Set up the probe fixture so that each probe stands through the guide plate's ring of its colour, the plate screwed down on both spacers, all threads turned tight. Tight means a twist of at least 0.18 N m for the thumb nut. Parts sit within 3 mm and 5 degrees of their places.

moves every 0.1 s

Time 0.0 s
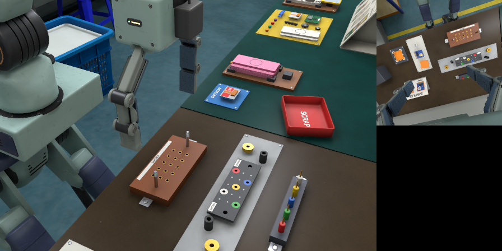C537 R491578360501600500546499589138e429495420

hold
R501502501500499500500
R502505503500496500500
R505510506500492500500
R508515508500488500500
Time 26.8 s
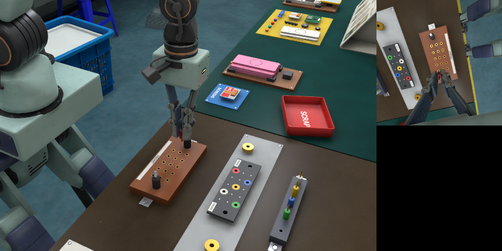C537 R495629420501600499410501544010e435495427

R487525514
R495518506
R499510502
R500503500
hold
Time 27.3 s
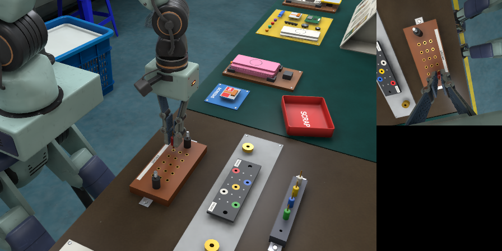C537 R491637424500600500410500544010e439497427

hold
R500502500
R500505500
R500507500
R500507500
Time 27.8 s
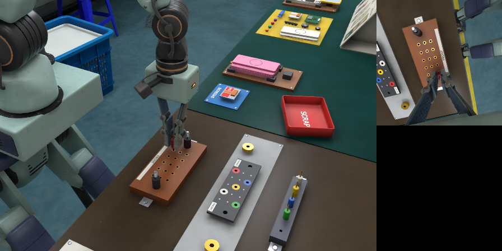C537 R491639424500600500410500544010e441497426

R500507500
R500507500
hold
R500501499
hold
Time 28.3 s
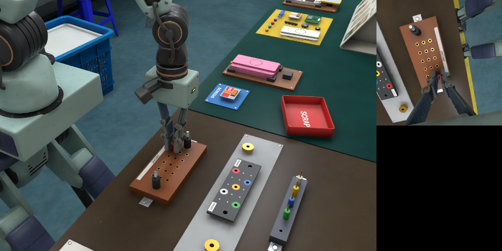C537 R491642424500600500410500544010e443498426

hold
R500500500500500500514
hold
hold
hold
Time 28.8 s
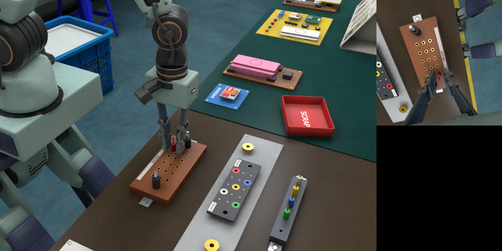C537 R491642424500600500410500544024e443498426

hold
hold
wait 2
R500493500
R501484499
R504473496
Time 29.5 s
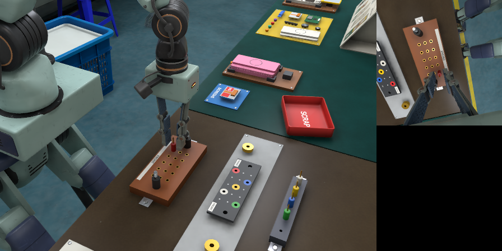C537 R492637423500600500410500544024e440497426

R511467492
R523471484
R534480476
R540491471e526509492
R543496469
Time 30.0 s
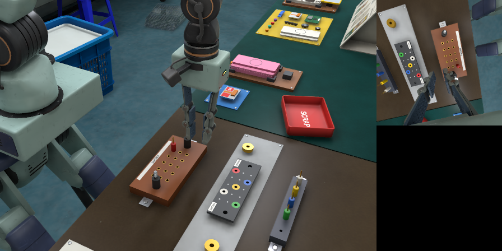C537 R508625412500600501410500544024e441497425

R544499469499500500500
R543501468
R543501469
R544501469
R544501469
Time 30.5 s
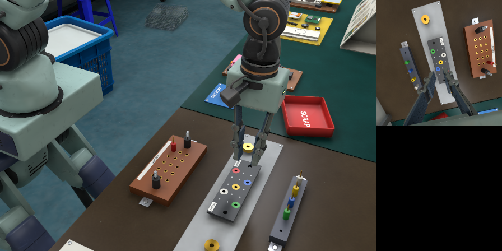C537 R532625395499600500410499544024e459508416

R543502469
R541504471
R537507474
R526510482
R515511490
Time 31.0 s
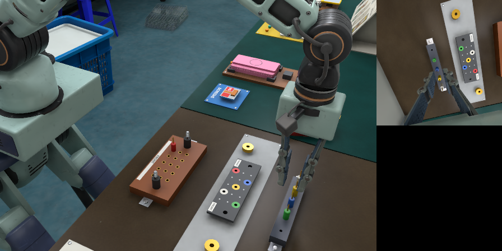C537 R550629383499600501410499544024e474523408

R506507496
hold
hold
hold
R500506500
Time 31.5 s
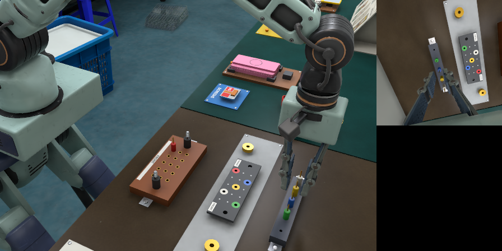C537 R551630382500600500410500544024e475524407

R500513500
R499521500
R499523500
R500519500
R500512500
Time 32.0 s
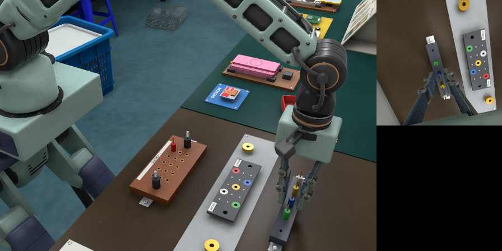C537 R551640382500600500410500544024e478528406

R500506501
hold
R500500500
R500500500500500500476
hold
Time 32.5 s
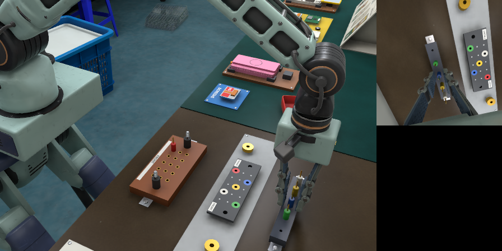C537 R551641382500600500410500544019e478528406

R500500500
hold
hold
hold
hold
hold
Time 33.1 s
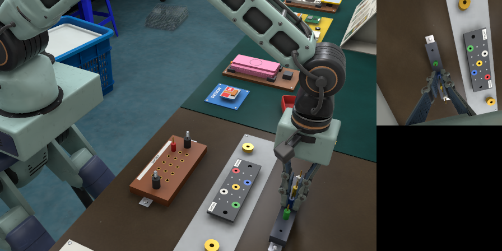C537 R551641382500600500410500544010e478528406

R500494500
R500487500
R497478502
R493472504
R482471511
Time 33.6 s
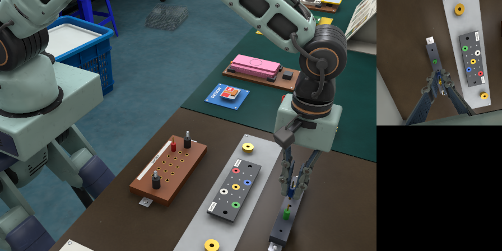C537 R549633383501600500410501544010e475523407

R470474518
R461482524
R457491526
R456498527
R455499528
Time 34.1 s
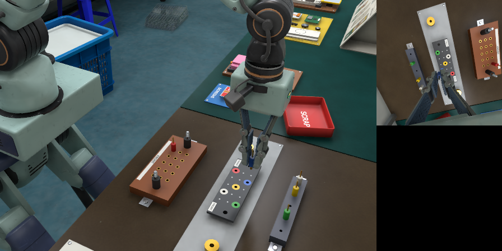C537 R529625395501600499410501544010e457507415

R455500528
R456500527
R456503527
R458508526
R463519523
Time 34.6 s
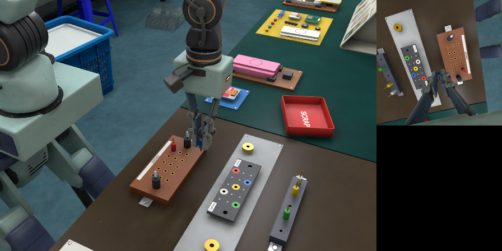C537 R504626410501600499410501544010e440498423

R472526517
R484525510
R494518504
R499509501
R500503500
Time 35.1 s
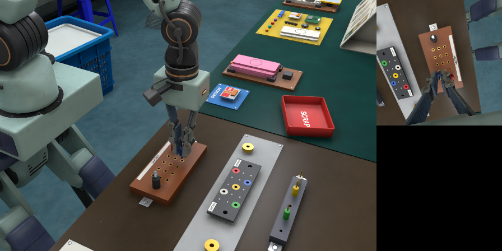C537 R496637415500600500410500544010e443498423

hold
hold
R501503501
R501505501e506502502
R501507501e506503502
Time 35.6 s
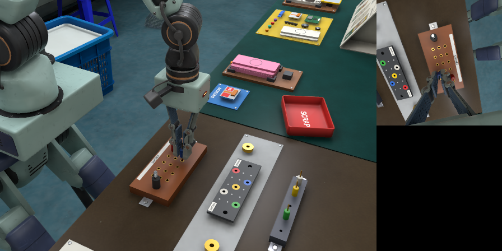C537 R497639415500600500410500544010e444499424

R500507500e506503500
R499508500
R500507500
R500505500
hold
hold
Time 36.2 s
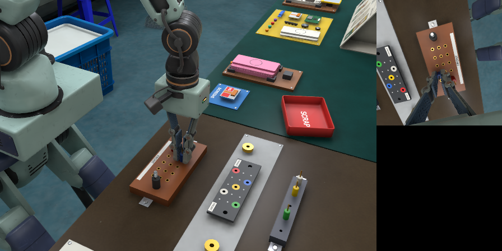C537 R497642415500600500410500544010e447500423

R500501500500500500514
hold
hold
hold
hold
hold
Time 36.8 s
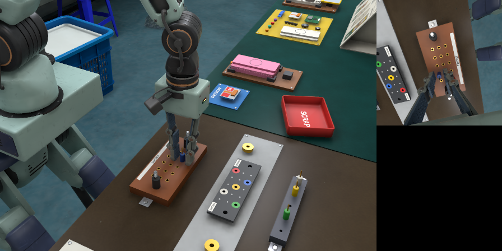C537 R497642415500600500410500544024e447500423

R500492500
R501483500
R505473498
R513467494
R527471487
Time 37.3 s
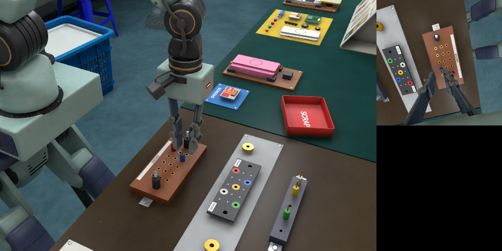C537 R499631414500600500410500544024e440497425

R540480481
R548491478
R549497478
R550500477
R550501477
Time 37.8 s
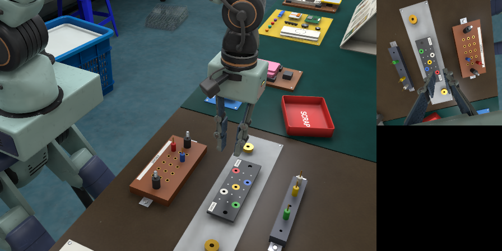C537 R524625403499600500410499544024e455505419

R550501477
R550501478
R548504479
R543507481
R531510486
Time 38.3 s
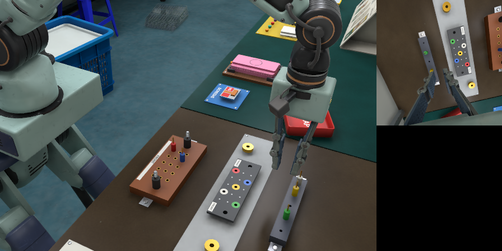C537 R550627391499600500410499544024e473521411

R517510492
R507506497
hold
hold
hold
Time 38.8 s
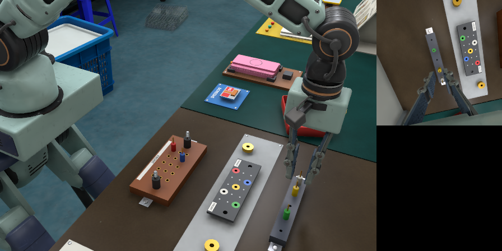C537 R555630389500600500410500544024e477525410

R500507501
R500514501e505505503
R500521501
R500523501
R500520500
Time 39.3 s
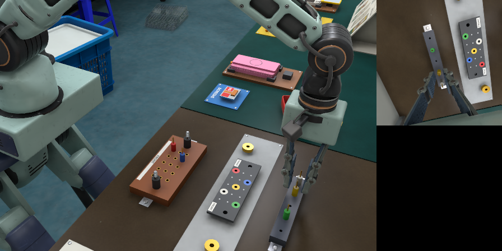C537 R555638390500600500410500544024e479528410

R500513500
R500506500
R500501500
hold
R500500500500500500476
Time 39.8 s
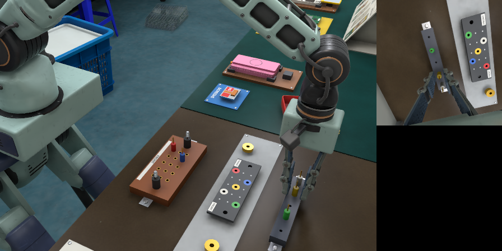C537 R555641390500600500410500544024e480529410

hold
hold
hold
hold
hold
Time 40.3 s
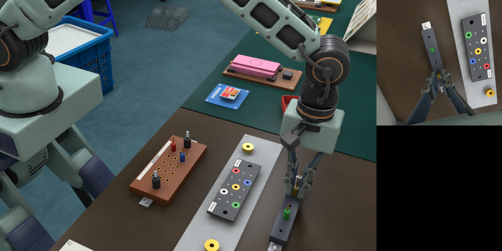C537 R555641390500600500410500544010e480529410

hold
hold
R500494500
R499486500
R496476501
R490471504
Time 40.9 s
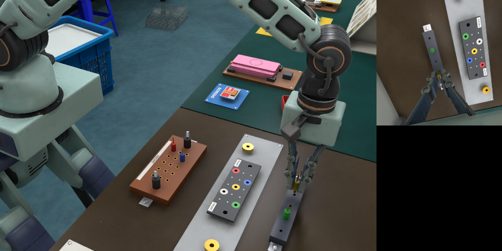C537 R554636390500600500410500544010e478526410

R477470509
R463474513
R453485515
R450494517
R449498518
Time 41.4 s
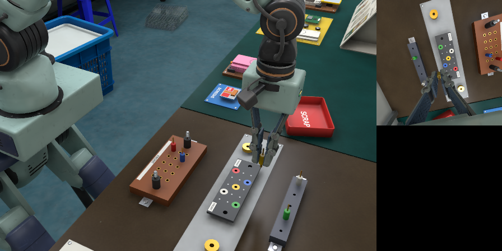C537 R534625397501600500410501544010e461509416

R448499518
R449500518
R449501518
R448503518
R450507517
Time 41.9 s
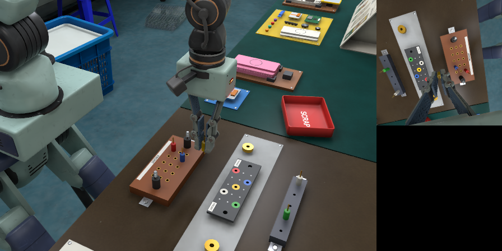C537 R505626406501600499410501544010e441498422

R458517515
R466525512
R480525507
R492519503
R498511500
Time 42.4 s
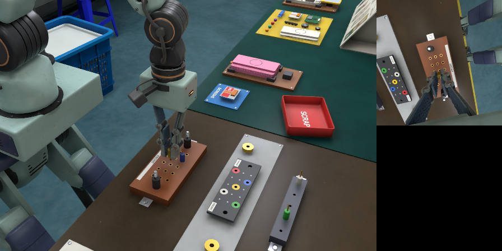C537 R490637411500600500410500544010e439497423

hold
R500500500
hold
hold
R500502500
